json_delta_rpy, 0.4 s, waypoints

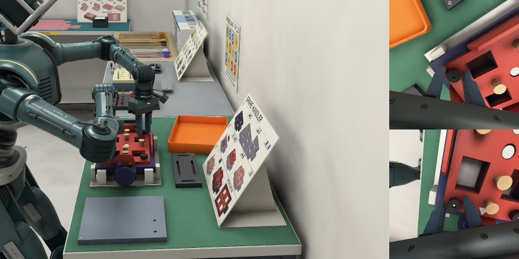R 308 -73 72, 0 1 -100, 90 44 1, 32. L 428 155 73, -1 0 -100, -70 -71 1, 32. Base. Camera 427 -1732 763, 9 94 -34, 100 -9 2

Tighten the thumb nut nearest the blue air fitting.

{"right": {"position": {"x": -0.3, "y": 0.2, "z": 0.1}, "rotation": {"roll": -0.4, "pitch": 0.1, "yaw": 47.8}}, "left": {"position": {"x": 0.1, "y": 0.1, "z": -0.3}, "rotation": {"roll": 0.4, "pitch": 0.4, "yaw": 47.7}}, "base": {"forward": -0.1, "left": -0.1, "turn_left": 0.0}}
